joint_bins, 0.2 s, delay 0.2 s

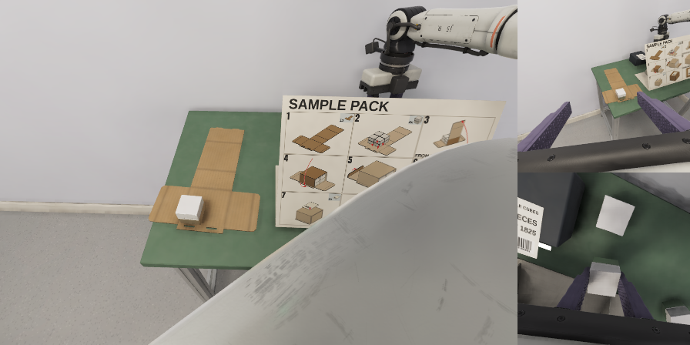R joints 99 77 -119 63 -77 84 7, 362 -617 75, -19 8 -98, -40 -92 0, 50. L joints 4 64 44 133 -64 84 -5, 352 244 390, 49 -70 -52, -79 -61 7, 128. Torso joints 387. Base. Head -36 52. Camera 131 -45 549, 50 -36 -79, -59 -81 0

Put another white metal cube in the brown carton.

137 122 136 137 128 139 152 85 128 128 128 128 128 128 128 255 128 128 128 128 128 128
